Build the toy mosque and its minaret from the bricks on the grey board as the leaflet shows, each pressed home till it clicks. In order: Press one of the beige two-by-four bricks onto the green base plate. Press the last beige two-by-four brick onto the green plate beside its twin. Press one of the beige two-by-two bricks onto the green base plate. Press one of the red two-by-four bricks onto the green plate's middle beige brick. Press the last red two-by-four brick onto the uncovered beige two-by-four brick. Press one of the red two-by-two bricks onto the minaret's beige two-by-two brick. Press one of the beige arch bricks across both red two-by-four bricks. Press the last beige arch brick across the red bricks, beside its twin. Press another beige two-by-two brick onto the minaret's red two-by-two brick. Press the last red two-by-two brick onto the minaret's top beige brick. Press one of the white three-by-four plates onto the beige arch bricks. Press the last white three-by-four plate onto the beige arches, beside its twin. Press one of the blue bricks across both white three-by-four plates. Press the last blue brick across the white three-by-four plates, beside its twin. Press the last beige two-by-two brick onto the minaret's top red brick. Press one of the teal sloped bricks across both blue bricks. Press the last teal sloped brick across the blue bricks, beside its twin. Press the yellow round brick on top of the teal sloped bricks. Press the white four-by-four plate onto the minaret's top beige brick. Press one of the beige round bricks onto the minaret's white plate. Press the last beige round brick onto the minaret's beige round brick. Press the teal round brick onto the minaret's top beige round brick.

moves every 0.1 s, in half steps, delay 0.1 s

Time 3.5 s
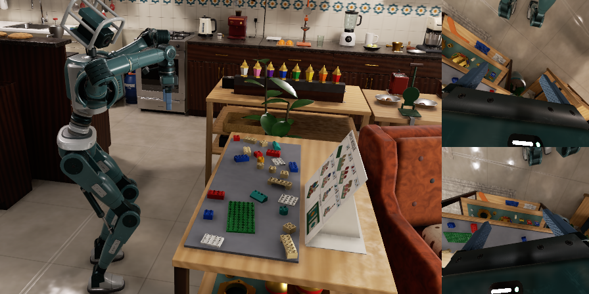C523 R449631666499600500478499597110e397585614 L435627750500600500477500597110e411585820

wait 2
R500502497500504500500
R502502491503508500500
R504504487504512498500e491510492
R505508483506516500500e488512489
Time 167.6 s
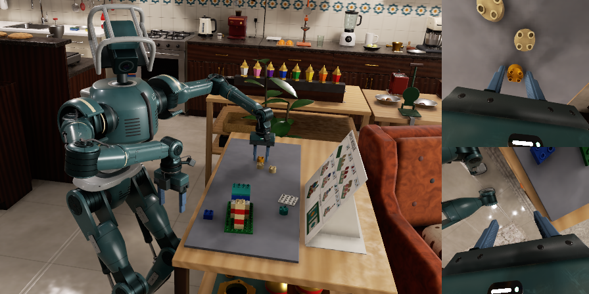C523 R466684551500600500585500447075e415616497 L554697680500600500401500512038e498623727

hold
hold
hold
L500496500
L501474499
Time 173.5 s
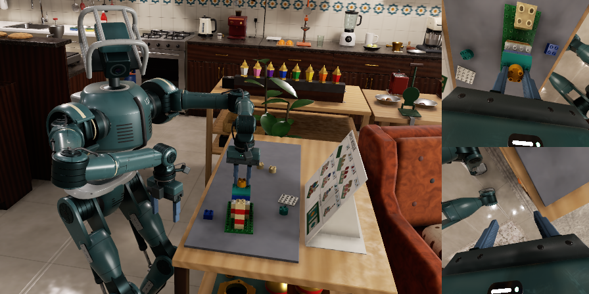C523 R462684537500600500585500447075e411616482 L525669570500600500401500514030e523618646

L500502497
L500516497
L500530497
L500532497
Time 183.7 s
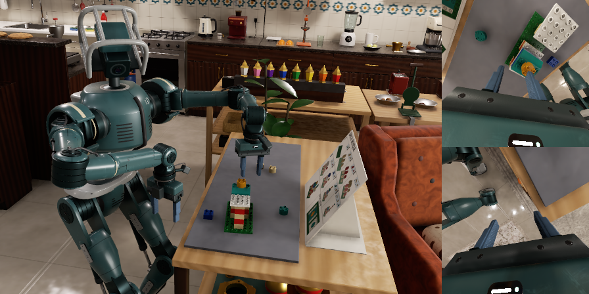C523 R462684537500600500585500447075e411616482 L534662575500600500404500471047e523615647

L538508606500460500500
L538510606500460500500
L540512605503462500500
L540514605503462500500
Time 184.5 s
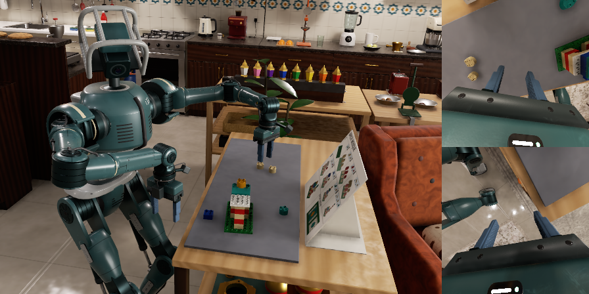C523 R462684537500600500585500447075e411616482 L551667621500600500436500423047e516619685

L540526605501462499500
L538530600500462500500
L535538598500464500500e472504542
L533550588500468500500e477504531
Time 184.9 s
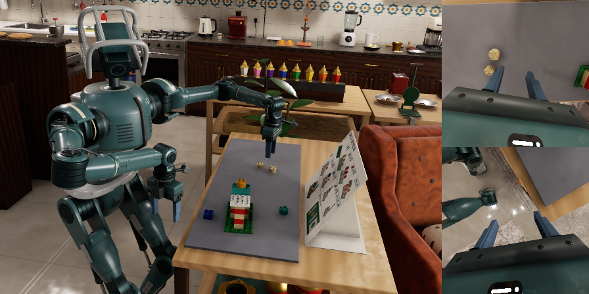C523 R462684537500600500585500447075e411616482 L559673643500600499461499408047e509621698

L528560572500474500500e484508520
L516562542501484499500
L505552515501494499500
L499530501
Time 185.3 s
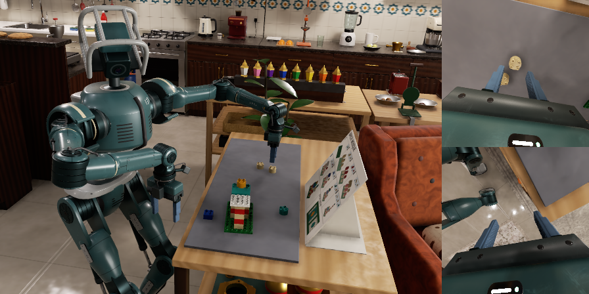C523 R462684537500600500585500447075e411616482 L564686656500600500476500403047e505622702

hold
hold
hold
hold
L503522500
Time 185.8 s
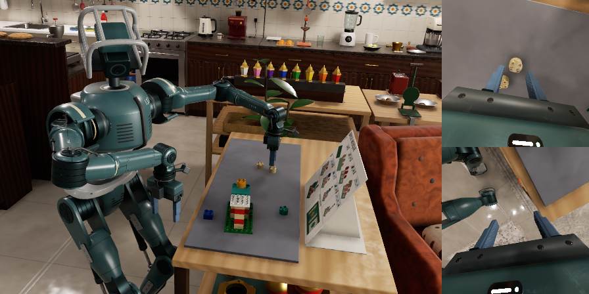C523 R462684537500600500585500447075e411616482 L564688656500600500476500403047e505623702

L504542498
L503546497
L501534499
L500518500
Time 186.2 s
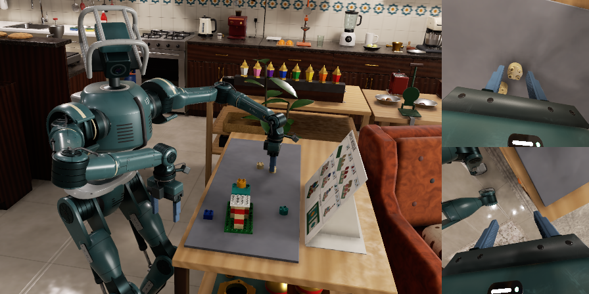C523 R462684537500600500585500447075e411616482 L565695655500600500476500403047e506625701

hold
hold
L500500500500500500473
hold
hold
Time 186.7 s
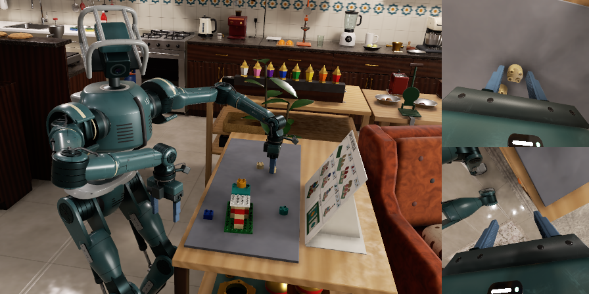C523 R462684537500600500585500447075e411616482 L565697655500600500476500403045e506625701

hold
hold
hold
L499494499
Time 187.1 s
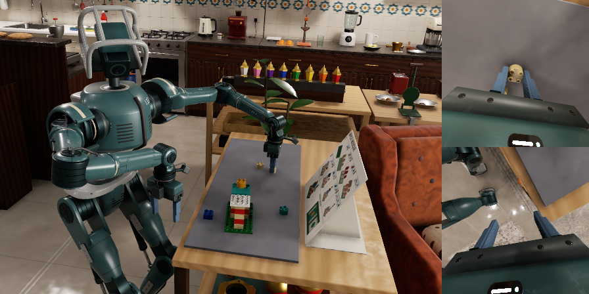C523 R462684537500600500585500447075e411616482 L565697656500600500476500403030e506625701

L497468492
L492438479
L484422458500498500500
L476422437
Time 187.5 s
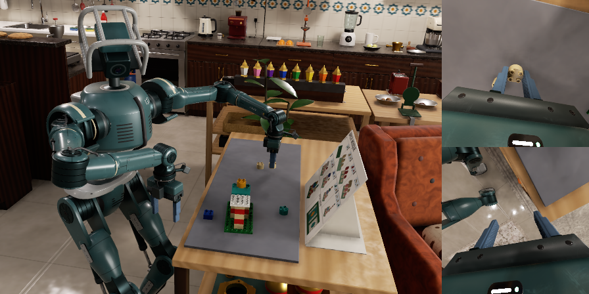C523 R462684537500600500585500447075e411616482 L563688652501600500476500403030e506624701

L470430421501496501500
L468442414501496501500e527484465
L465450408499496501500e527484456
L462458405499496501500e528484452
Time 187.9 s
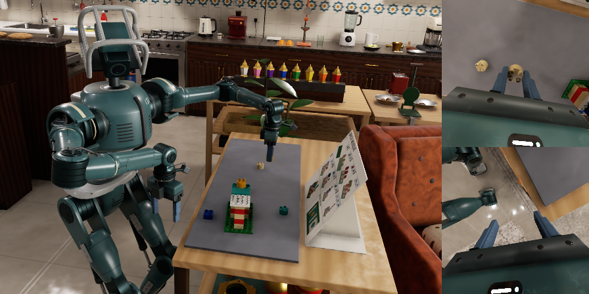C523 R462684537500600500585500447075e411616482 L557674635500600500479500402030e510621696

L462464402500494500500
L463466401500494500500
L462470400
L462474400499496501500
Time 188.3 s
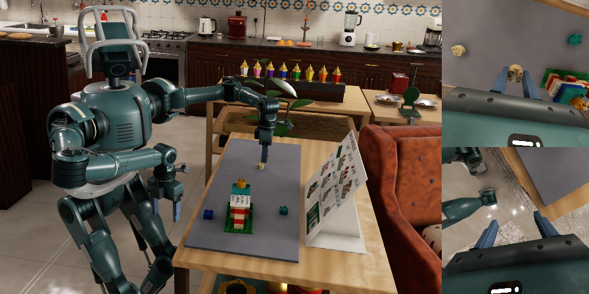C523 R462684537500600500585500447075e411616482 L549666614500600500483500402030e517618684

L460478398500494500500
L462480397500494500500
L460484398499496499500e515484413
L460486398497496500500e509482413
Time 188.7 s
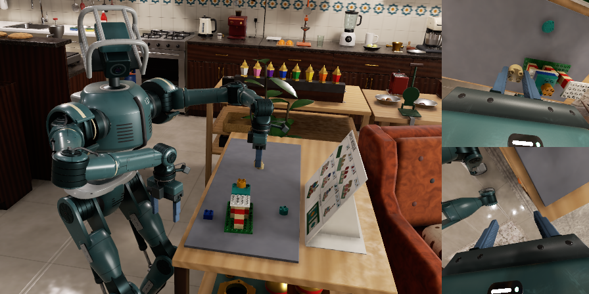C523 R462684537500600500585500447075e411616482 L540661592500600500486500401030e522616667

L462488397499496501500
L462492394500496500500
L462498397500496500500
L460502398499494499500
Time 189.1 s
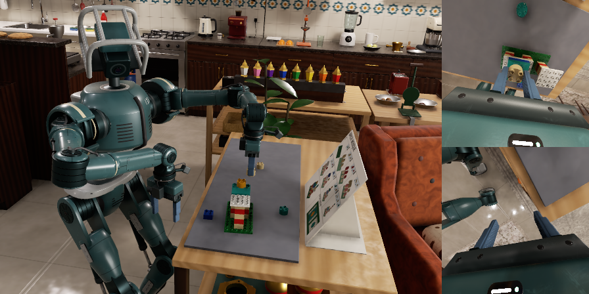C523 R462684537500600500585500447075e411616482 L532659570500600501489501401030e523613647

L461510401
L465518411499496499500
L475528433
L484530458500498500500
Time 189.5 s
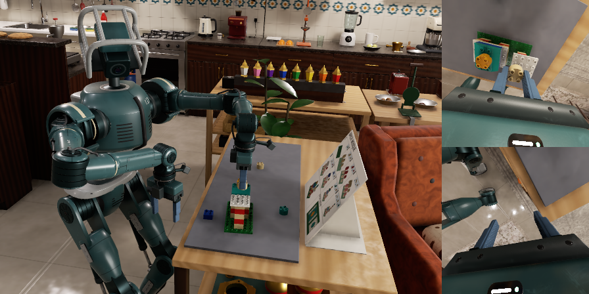C523 R462684537500600500585500447075e411616482 L524662550500600500493500400030e519613627

L494520480
hold
hold
hold
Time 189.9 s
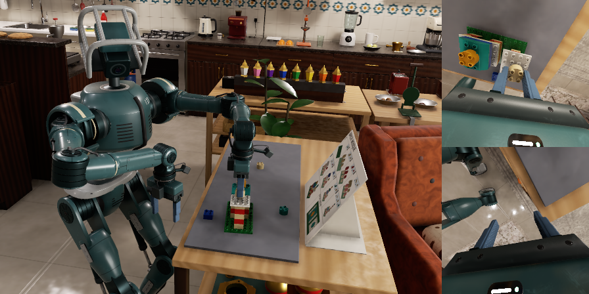C523 R462684537500600500585500447075e411616482 L523665546500600500493500400030e516615621

hold
L504516501
L507528504
L503524506
L497508506
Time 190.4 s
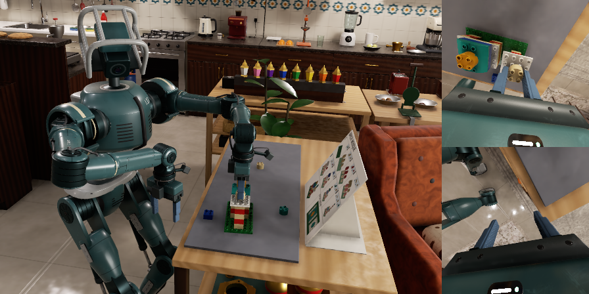C523 R462684537500600500585500447075e411616482 L523668546500600500493500400030e517617621

L496500502
L498498496
hold
L503502500
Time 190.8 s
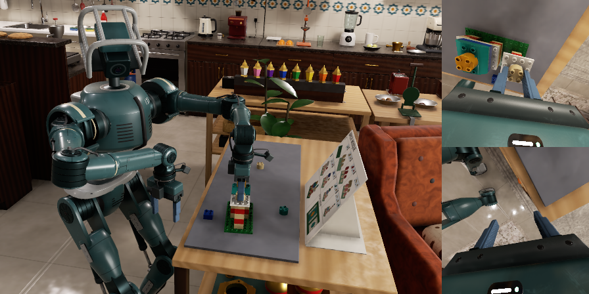C523 R462684537500600500585500447075e411616482 L523669547500600500493500400030e517617622

L501518501
L501532501
L499532501
hold
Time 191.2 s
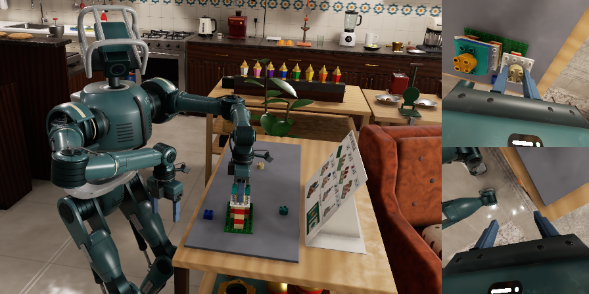C523 R462684537500600500585500447075e411616482 L523670547500600500493500400030e517618622

hold
hold
L501516501
L500504500501500501513
L500502500
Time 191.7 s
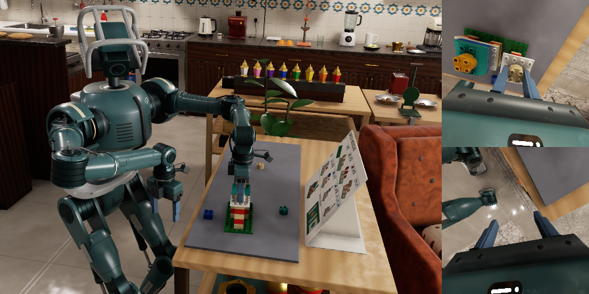C523 R462684537500600500585500447075e411616482 L523670547500600500493500400030e517618622

L500498500500500500500
hold
L500492500
L501466499
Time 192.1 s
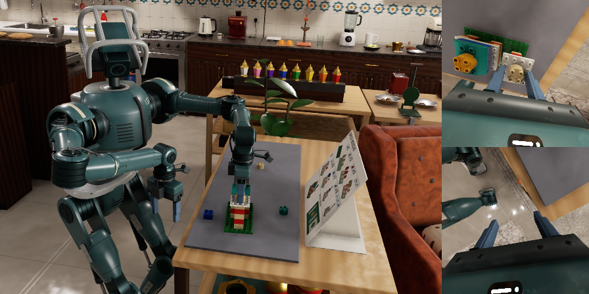C523 R462684537500600500585500447075e411616482 L523670547500600500493500400043e517618622

L502434504
L507418525500508500500
L514426553500516500503
L520450581500526500500
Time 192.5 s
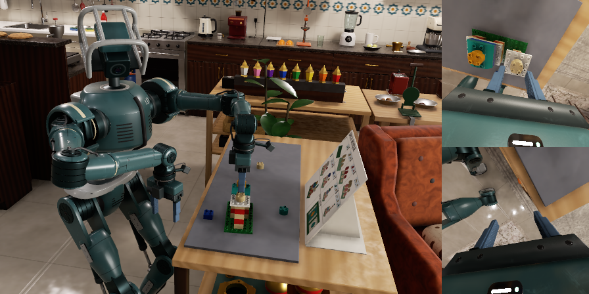C523 R462684537500600500585500447075e411616482 L524658549500600500491500400043e517612623

L524474601500532500500
L526492608500534500500
L527500612500536500500
L527506612501536501500
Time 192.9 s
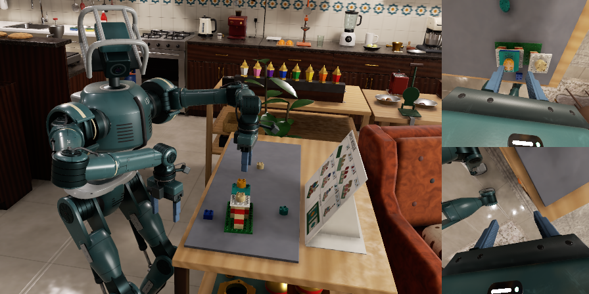C523 R462684537500600500585500447075e411616482 L529651568500600499470499405046e522610643

L526508611501536501500
L526512611501536501500
L526514608501534501500
L527518609501534499500
